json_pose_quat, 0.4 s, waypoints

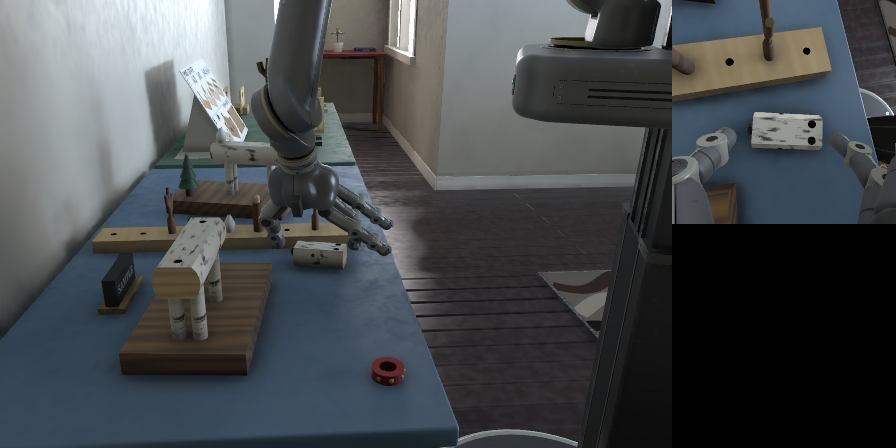R 472 56 54, 1 -43 -90, -99 -13 5, 113, tips 0 -69 176, 30 124 157, 0 67 178, -30 125 157. Camera 164 927 438, 28 -89 -36, -96 -30 0
{"arm": {"position": [0.472, 0.056, 0.054], "rotation": [0.163, 0.738, -0.638, 0.146], "gripper": 0.113, "thumb": [0.000, -0.069, 0.176], "index": [0.030, 0.124, 0.157], "middle": [0.000, 0.067, 0.178], "ring": [-0.030, 0.125, 0.157]}}

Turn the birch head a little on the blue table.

{"arm": {"position": [0.473, 0.045, 0.030], "rotation": [0.162, 0.738, -0.638, 0.147], "thumb": [0.000, -0.069, 0.175], "index": [0.030, 0.124, 0.158], "ring": [-0.030, 0.124, 0.157]}}
